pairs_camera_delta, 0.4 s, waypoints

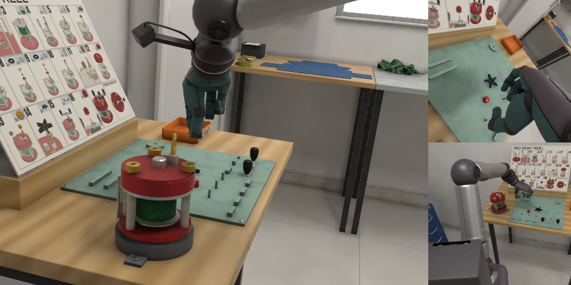R -36 -12 826, -8 95 29, -13 -30 94, 20, tips 17 23 106, 17 71 107, 6 44 74, -10 41 66, -22 39 59. Base. Camera 339, 8 -95 -29

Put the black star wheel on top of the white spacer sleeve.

position x=-8 y=+44 z=+119 rotation rx=+2.6 ry=-29.2 rz=-8.7 thumb thumb_x=-1 thumb_y=+0 thumb_z=+0 index index_x=+0 index_y=+0 index_z=+0 middle middle_x=+0 middle_y=+0 middle_z=+0 ring ring_x=+0 ring_y=+0 ring_z=+0 little little_x=+0 little_y=+0 little_z=+0
